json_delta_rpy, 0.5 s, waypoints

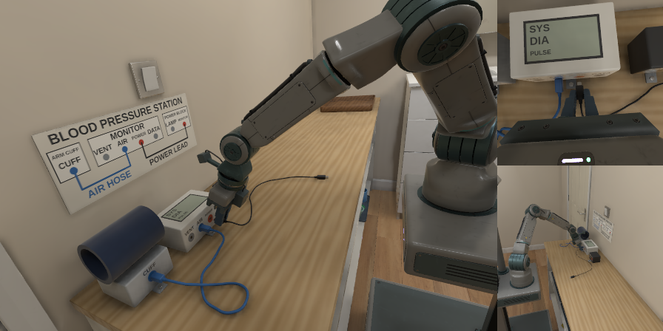R 586 298 839, 41 1 -91, 2 -100 0, 14. Base. Camera 220 728 1210, 48 -79 -39, -88 -46 -14

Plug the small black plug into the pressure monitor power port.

{"arm": {"position": {"x": 12.9, "y": -0.4, "z": -1.0}, "rotation": {"roll": 0.5, "pitch": 0.0, "yaw": -0.5}, "grip": 0.00}, "base": {"forward": 0.2, "left": 0.0, "turn_left": 0.0}}
